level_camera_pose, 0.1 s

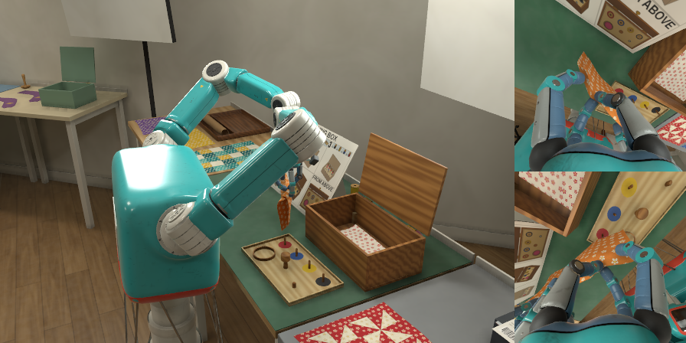R 71 621 1292, 0 100 1, -98 0 -17, 0, tips 0 -3 121, 37 0 123, 0 10 120, -76 0 122. L 74 620 1443, 0 100 0, 99 0 17, 0, tips 0 -2 121, 37 0 123, 0 -15 121, -75 0 122. Base. Camera 825, -1 40 92, 100 3 0
R518655573500600501402500483000t500500500i500500500m500500500r500500500 L518655611500600500599500517000t500500500i500500500m500500500r500500500 B500500500

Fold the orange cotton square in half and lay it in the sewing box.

R518655573500600501402501483000t500509494m500486492 Lt500491493m500514493 B499501490
